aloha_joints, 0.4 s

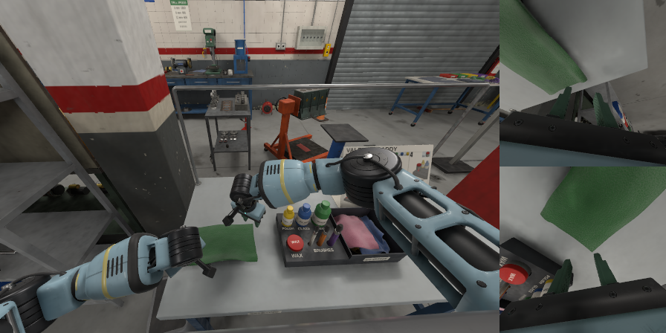R joints 94 6 -115 79 -98 70 -69, 474 -32 894, 14 -14 -98, 57 82 -4, 42. L joints 48 36 -71 122 29 -112 117, 350 198 886, 27 31 -91, -73 69 2, 42. Torso joints 517. Base. Camera 97 -5 1455, 79 -4 -62, -5 -100 0
[0.837, 0.629, -1.237, 2.131, 0.503, -1.953, 2.037, 0.38, 1.647, 0.109, -2.006, 1.381, -1.718, 1.226, -1.196, 0.38, 0.517, 0.000, 0.000, 0.000]

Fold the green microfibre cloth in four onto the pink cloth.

[0.876, 0.612, -1.265, 2.130, 0.550, -1.852, 1.830, 0.38, 1.598, 0.104, -1.946, 1.232, -1.600, 1.206, -1.616, 0.38, 0.517, 0.000, 0.000, 0.000]
